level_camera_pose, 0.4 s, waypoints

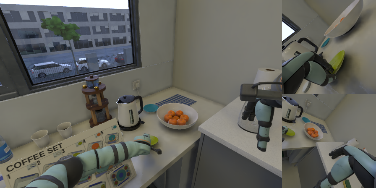R 238 209 231, 0 100 0, 38 0 93, 81, tips 13 -10 103, 18 89 104, 3 90 105. L 4 596 564, 2 97 26, -8 26 -96, 1, tips 13 -31 104, 18 -44 105, 4 -45 104. Base. Camera 1394, -2 43 90, 100 5 0
R559552308500600500538500593081t500500500i500500500m500500500 L501649391502597526492526404001t500500500i500500500m500500500 B500500500

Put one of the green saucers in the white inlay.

L501630394502597526492526404000t500490497i500509497m500505498
